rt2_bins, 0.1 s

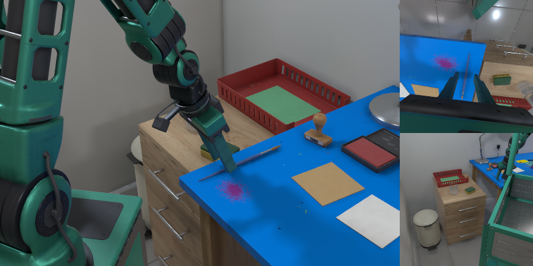R 498 340 291, 27 24 -93, -67 74 0, 46. Camera 680 -633 1013, -19 81 -55, 98 20 -4

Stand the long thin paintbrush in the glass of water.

0 127 128 126 128 128 128 163
